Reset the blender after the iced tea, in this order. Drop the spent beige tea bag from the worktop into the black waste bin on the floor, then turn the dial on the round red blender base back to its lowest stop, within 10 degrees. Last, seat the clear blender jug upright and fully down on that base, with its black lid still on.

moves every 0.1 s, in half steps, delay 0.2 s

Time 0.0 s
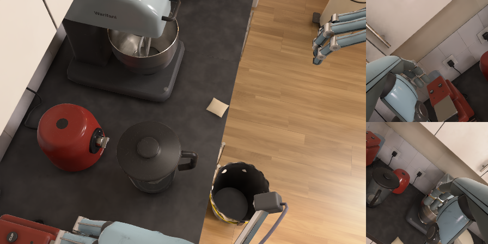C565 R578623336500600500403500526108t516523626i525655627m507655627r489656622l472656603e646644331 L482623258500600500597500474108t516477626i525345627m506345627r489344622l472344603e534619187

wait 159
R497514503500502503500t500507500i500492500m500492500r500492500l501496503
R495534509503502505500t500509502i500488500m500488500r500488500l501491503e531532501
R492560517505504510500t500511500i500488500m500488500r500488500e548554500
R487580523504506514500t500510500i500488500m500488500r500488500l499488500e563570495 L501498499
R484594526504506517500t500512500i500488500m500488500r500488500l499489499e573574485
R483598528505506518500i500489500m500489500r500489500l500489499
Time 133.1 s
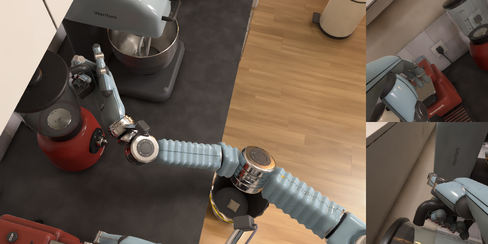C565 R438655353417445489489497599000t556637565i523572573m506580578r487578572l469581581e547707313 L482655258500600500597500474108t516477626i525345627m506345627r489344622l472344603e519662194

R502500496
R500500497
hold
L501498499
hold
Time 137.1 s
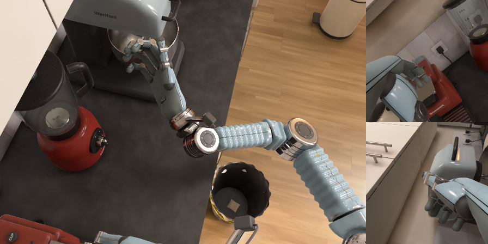C565 R473656359417445489489496599000t566633568i524624613m506629620r486621615l466606598e580712336 L482655258500600500597500474108t516477626i525345627m506345627r489344622l472344603e519662194

done
